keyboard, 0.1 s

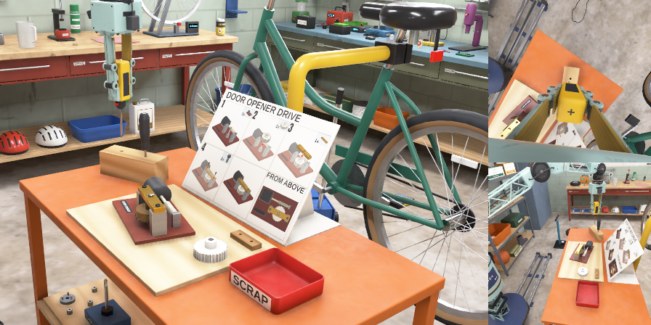R -329 372 1550, 1 100 0, 44 -1 90, 41. Camera 1474, 1 35 94, 100 -4 0

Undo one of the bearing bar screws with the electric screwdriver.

> d8 r2 s19 x10
